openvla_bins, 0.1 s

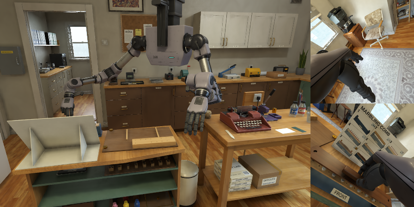R -586 97 1299, -2 96 28, 17 28 -94, 13, tips 15 32 125, 21 59 126, 5 60 125, -12 43 56, -28 40 51. L 169 104 842, 0 95 30, 49 -26 83, 96, tips 15 12 123, 26 -105 124, 5 -106 125, -16 -106 122, -40 -102 103. Base. Camera 1478, -1 -95 -30

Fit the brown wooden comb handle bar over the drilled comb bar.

128 129 128 128 128 128 0 128 128 128 128 128 128 128 128 128 128 128 128 128 128 128 128 128 128 128 128 128 255 128 128 128 128 128 128 128 128 128 128 128 128 128 128 128 128 128 128
